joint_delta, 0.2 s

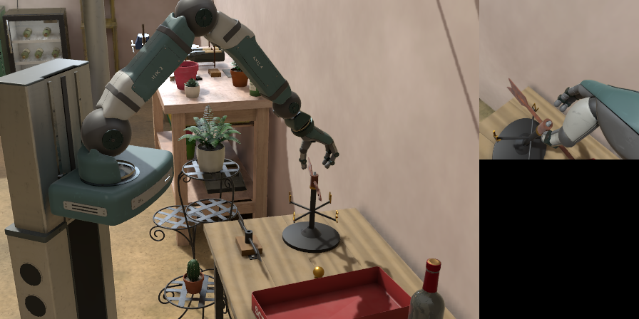R joints -47 36 104 2 14, 456 460 247, -9 12 -99, 81 58 0, 52, tips 15 13 124, 24 80 125, 6 81 125. Torso joints 657. Base. Camera 776 -1085 897, -31 87 -38, 94 34 0

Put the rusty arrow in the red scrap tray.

R500502500499501493t500505500i500495500m500495500 B500500500
